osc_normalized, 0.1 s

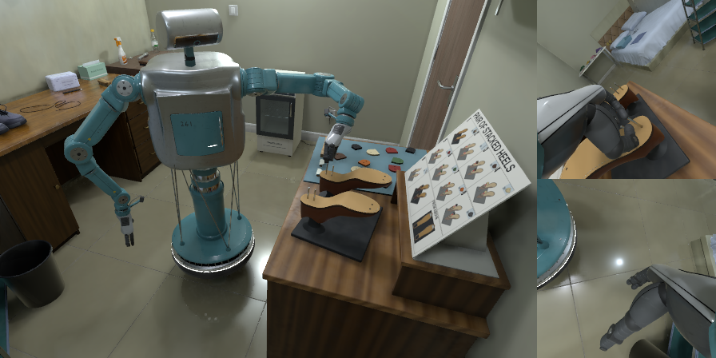R 108 -384 426, -49 -14 -86, 86 4 -50, 96, tips 15 -12 123, 21 106 124, 4 106 125. L 431 455 915, 6 -5 -100, -75 65 -8, 5, tips 18 -32 106, 18 -61 108, 6 -44 72. Base. Camera 1329 40 1476, -82 17 -55, 20 98 1

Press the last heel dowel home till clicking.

[0.000, 0.000, 0.000, 0.000, 0.000, 0.000, -1.00, 0.000, 0.000, 0.000, 0.000, 0.000, 0.000, 0.000, 0.000, 0.000, 0.001, -0.004, -0.036, 0.000, 0.000, 0.000, 0.90, 0.000, 0.000, 0.000, 0.000, 0.000, 0.000, 0.000, 0.000, 0.000, 0.000, 0.000, 0.000]
